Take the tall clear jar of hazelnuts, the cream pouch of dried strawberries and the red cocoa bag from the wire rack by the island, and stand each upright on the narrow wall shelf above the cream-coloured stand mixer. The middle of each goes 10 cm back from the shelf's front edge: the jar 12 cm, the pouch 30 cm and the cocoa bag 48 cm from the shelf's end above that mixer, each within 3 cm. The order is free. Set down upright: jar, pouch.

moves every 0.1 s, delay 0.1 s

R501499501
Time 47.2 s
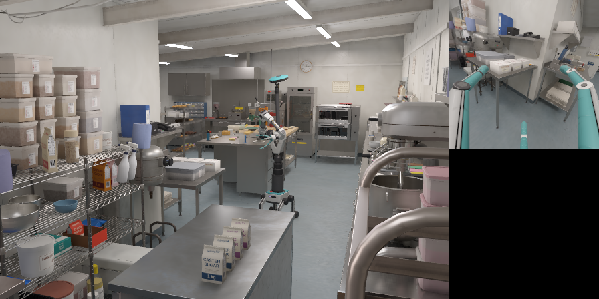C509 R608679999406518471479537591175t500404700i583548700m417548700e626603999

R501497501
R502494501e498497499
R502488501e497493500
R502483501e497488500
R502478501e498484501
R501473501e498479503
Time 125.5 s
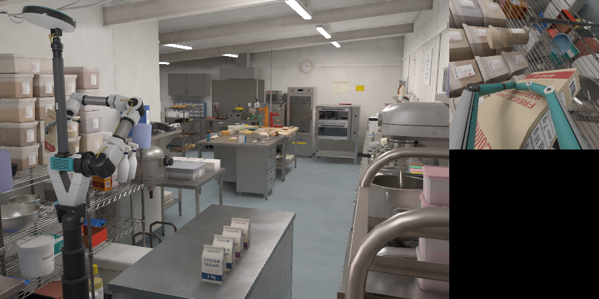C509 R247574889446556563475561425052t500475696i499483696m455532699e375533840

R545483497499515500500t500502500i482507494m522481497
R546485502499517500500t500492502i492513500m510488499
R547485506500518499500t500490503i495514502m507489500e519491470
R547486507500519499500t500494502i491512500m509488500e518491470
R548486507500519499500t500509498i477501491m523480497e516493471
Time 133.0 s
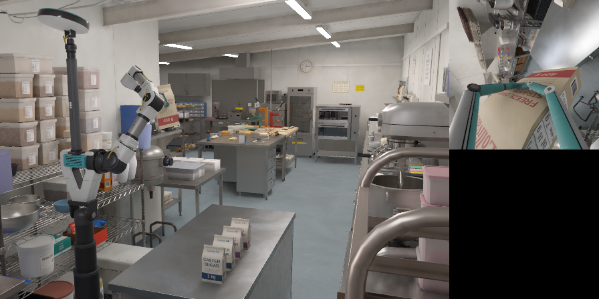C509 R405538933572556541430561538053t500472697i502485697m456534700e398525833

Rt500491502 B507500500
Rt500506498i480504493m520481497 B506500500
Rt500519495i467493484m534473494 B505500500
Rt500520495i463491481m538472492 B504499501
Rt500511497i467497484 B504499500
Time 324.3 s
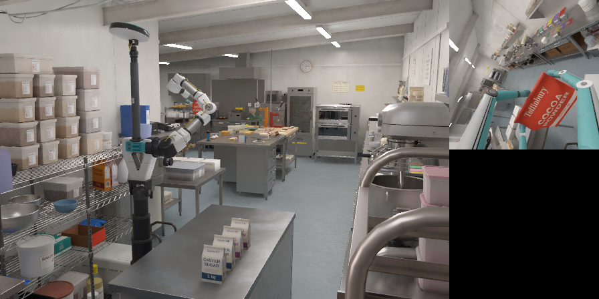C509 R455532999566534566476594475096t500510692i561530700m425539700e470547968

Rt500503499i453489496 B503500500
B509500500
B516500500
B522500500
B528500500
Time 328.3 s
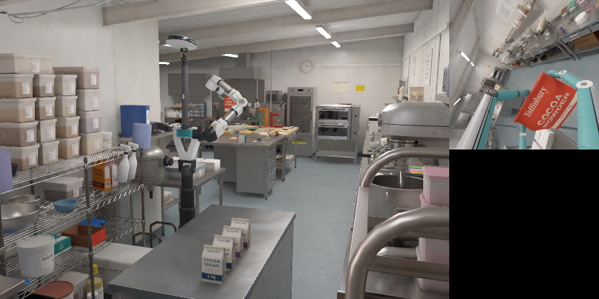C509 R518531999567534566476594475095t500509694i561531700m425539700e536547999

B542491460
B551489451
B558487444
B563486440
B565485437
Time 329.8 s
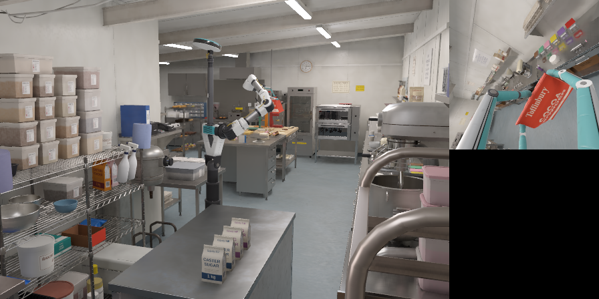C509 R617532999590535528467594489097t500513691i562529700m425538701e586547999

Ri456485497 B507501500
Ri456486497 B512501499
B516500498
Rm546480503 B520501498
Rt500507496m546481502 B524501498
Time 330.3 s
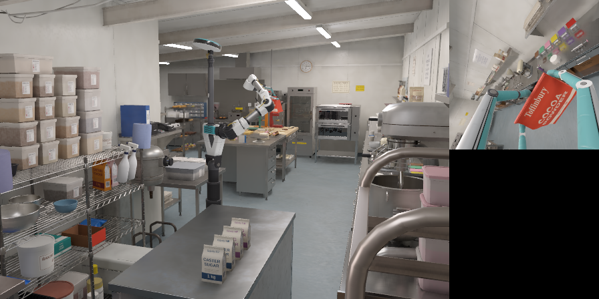C509 R621532999590534527467594489096t500512692i561529700m425538700e591547999

Ri455486497 B528502497
Rm547482503 B532502497
B536503497
Rt500506497 B539503496
B543503495
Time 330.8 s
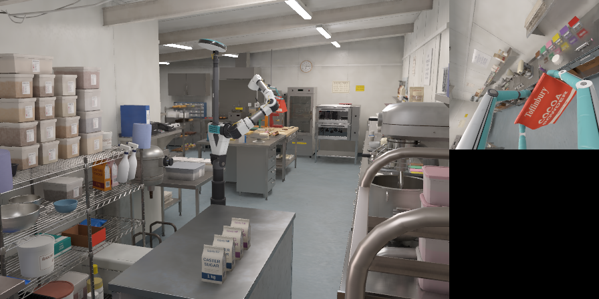C509 R633532999590534526467594490097t500512692i561530700m425538700e603547999

Rm547483502 B546503495
Ri455487496 B549503495
B552503495
Rt500505498 B556503495
B559504494
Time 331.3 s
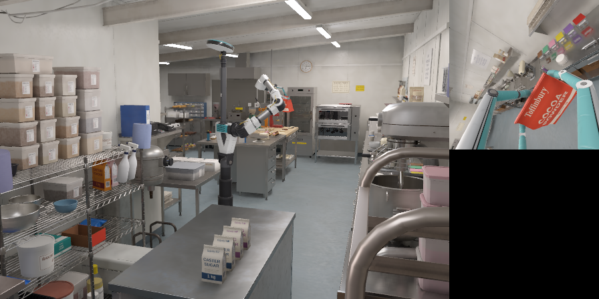C509 R655532999591534524467594490096t500511692i561530700m425538700e621547999

Rm547484503 B561504494
B563504494
Ri454488496 B565504493
B568504493
B570504493
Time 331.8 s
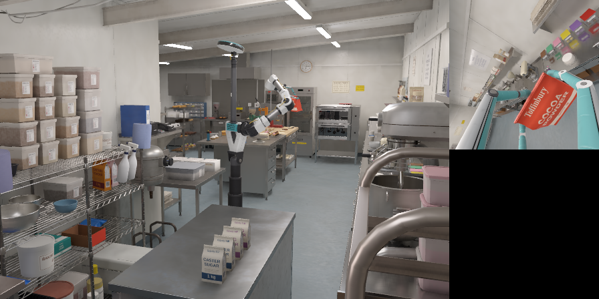C509 R678532999591534522467594491096t500511692i561530700m425538700e645547999

Rt500504498 B572504493
B573505493
Rm548484502 B575505493
B576505492
B577504492
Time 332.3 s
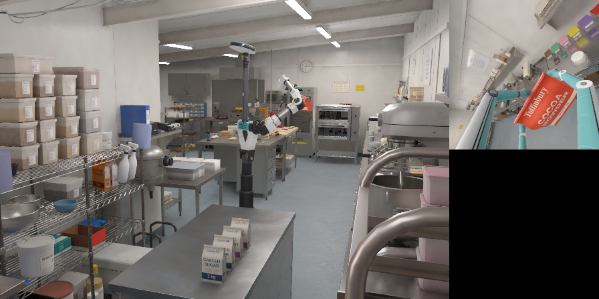C509 R711532999592534520467594492096t500511692i561530700m425538700e673547999

B577504492
Rt500503498 B578504492
Ri453488496 B578505492
B578505492
Rt500503499i453489496 B578505492
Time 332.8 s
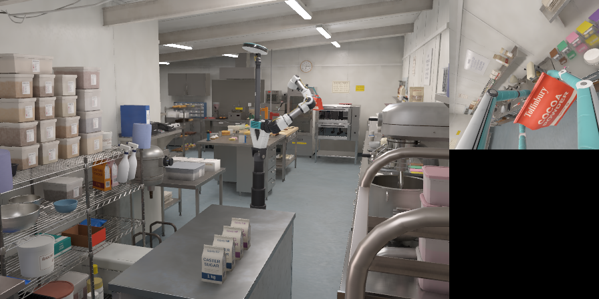C509 R741532999592534517466594493096t500510692i561530700m425538700e704547999

B578505493
B578505493
B577505492
B576505492
B574504493
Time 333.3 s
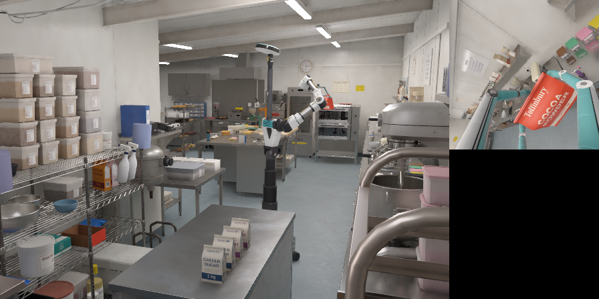C509 R778532999593534514466594494096t500510693i561530700m425538700e735547999

Rt500503499m548485502 B573504493
B571504493
B570504493
B568504493
Rt500502499 B566504493
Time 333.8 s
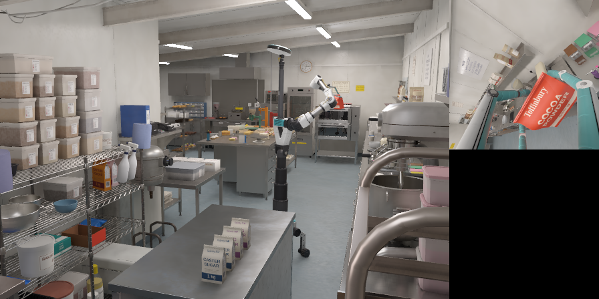C509 R809532999593534512466594495096t500510693i561530700m425538700e764547999

B563504493
B561504494
B558504494
B555504495
B552503495
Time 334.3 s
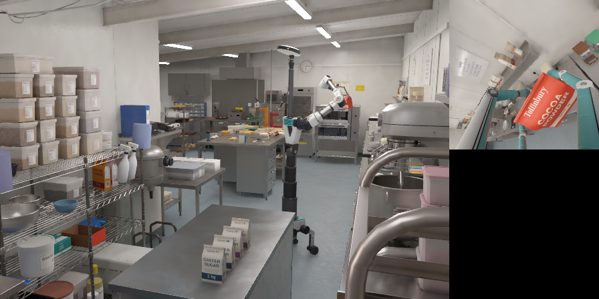C509 R833532999593534510466594495095t500510693i561530700m425538700e788547999

Ri452490496 B549503495
Rt500502499 B546503495
Ri453490496m547486502 B542503496
B539502496
Rt500501499 B535502496
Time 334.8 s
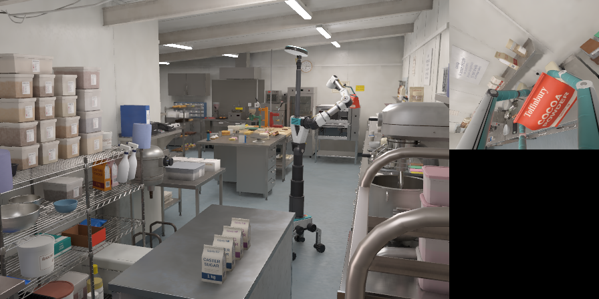C509 R854532999593534508466594496096t500510693i561530700m425538700e807547999

Rm548486502 B532502497
B528502498
B524502498
Rt500501500m547486502 B520501498
B516501498
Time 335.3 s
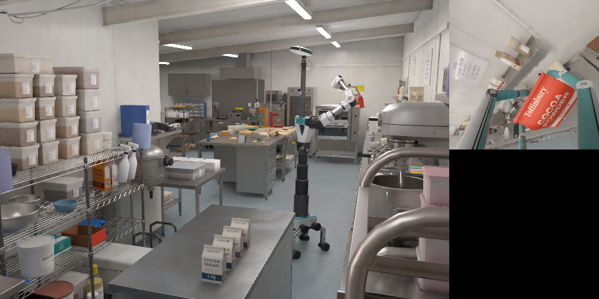C509 R867532999594535507466594496095t500509693i561530700m425538700e818547999

B512501498
B508501499
Rm548486502
hold
hold
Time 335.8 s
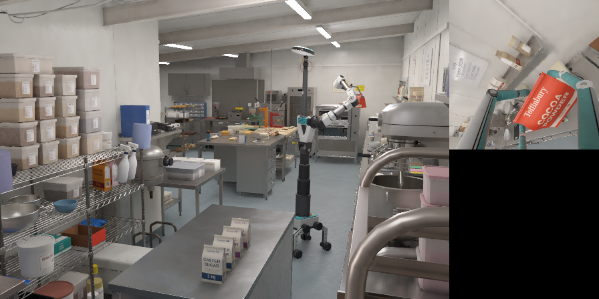C509 R871532999594534507466594496095t500509694i561530700m425538700e821547999

Rm547486502
hold
hold
Rm548486502
hold
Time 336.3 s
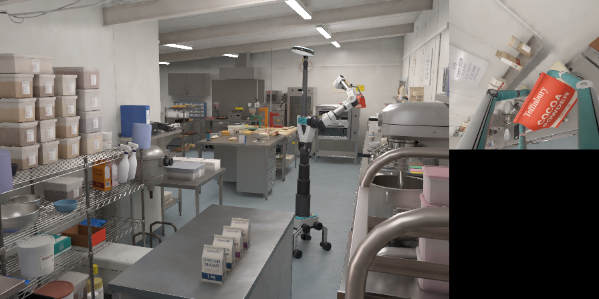C509 R871532999594534507466594496095t500509694i561530700m425538700e821547999

hold
Ri453491496m547486502 B501500500
B504502500
Rt500501500 B510504499
B518507499
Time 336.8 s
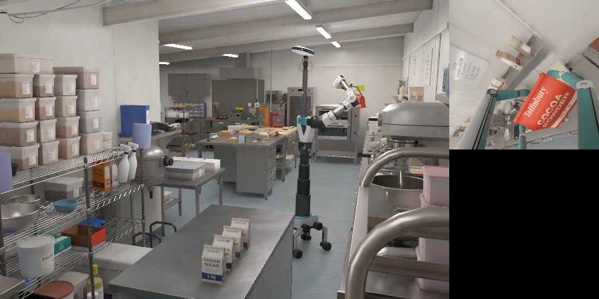C509 R872532999594534507466594497095t500509694i561530700m425538700e823547999

Rm548486502 B525510498
B531514498
Rm547487502 B537516497
B544518497
B549519497
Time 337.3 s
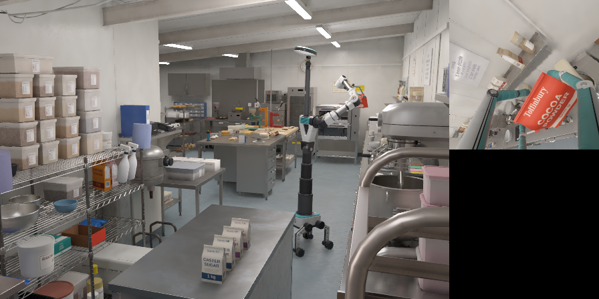C509 R883532999594534506466594497095t500509694i561530700m425538700e834547999

Ri452490496m548486502 B553521496
B557523496
Ri453491496m547487502 B561525496
B564526496
Rm548487502 B567527495
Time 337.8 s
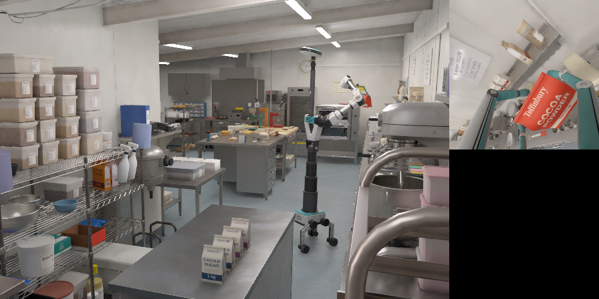C509 R903532999594534505466594497095t500509694i561530700m425538700e854547999

B569527495
B569528495
B569528495
Rm547487502 B569528495
B568527496
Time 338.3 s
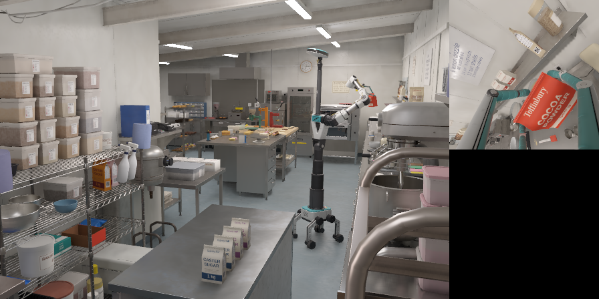C509 R928532999594534503466594498095t500509694i561530700m425539700e878547999

Rm548487502 B565526496
Ri452490496m548486502 B562525496
B559524496
Ri453491496m548487502 B556523496
B552521496
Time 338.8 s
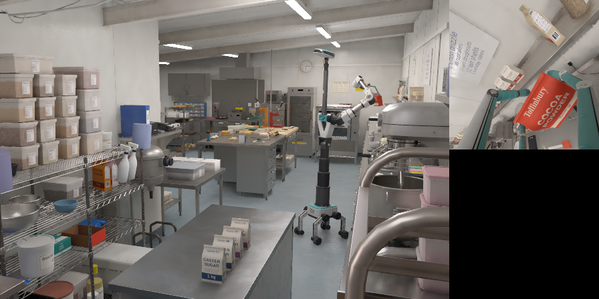C509 R954532999594534502466594498095t500509694i561530700m425539700e901547999

B546519497
B540516497
B535514498
B529511498
B522509498
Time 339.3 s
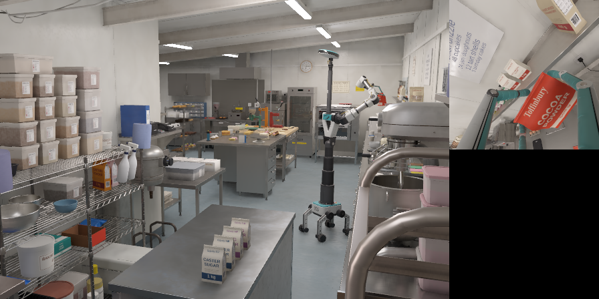C509 R969532999594534501466594499095t500509694i561530700m425539700e915547999

B514506499
B508504500
Rt500512492i459481497m546478503
hold
Rt500510493i458481497
